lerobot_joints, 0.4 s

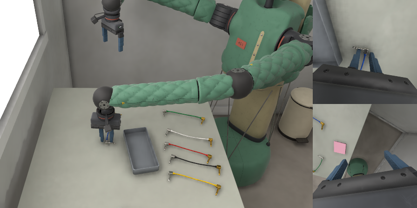R joints 112 58 -97 102 -77 99 -136, 759 -369 222, 0 0 -100, 0 -100 0, 110. L joints 95 4 -104 44 103 -84 85, 1032 -45 15, 0 0 -100, 73 -69 0, 26. Torso joints 493. Camera 1549 729 930, -56 -55 -62, -74 68 6
{"right_j1.pos": 111.6, "right_j2.pos": 58.0, "right_j3.pos": -96.9, "right_j4.pos": 101.8, "right_j5.pos": -76.9, "right_j6.pos": 98.6, "right_j7.pos": -135.9, "right_grip.pos": 100, "left_j1.pos": 94.7, "left_j2.pos": 3.8, "left_j3.pos": -103.8, "left_j4.pos": 43.8, "left_j5.pos": 102.9, "left_j6.pos": -83.6, "left_j7.pos": 85.3, "left_grip.pos": 24, "t1.pos": 492.6}

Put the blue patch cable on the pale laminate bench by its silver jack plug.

{"right_j1.pos": 111.6, "right_j2.pos": 58.0, "right_j3.pos": -96.9, "right_j4.pos": 101.8, "right_j5.pos": -76.9, "right_j6.pos": 98.6, "right_j7.pos": -135.9, "right_grip.pos": 100, "left_j1.pos": 95.4, "left_j2.pos": 3.9, "left_j3.pos": -103.3, "left_j4.pos": 44.1, "left_j5.pos": 102.9, "left_j6.pos": -84.4, "left_j7.pos": 85.5, "left_grip.pos": 24, "t1.pos": 492.7}
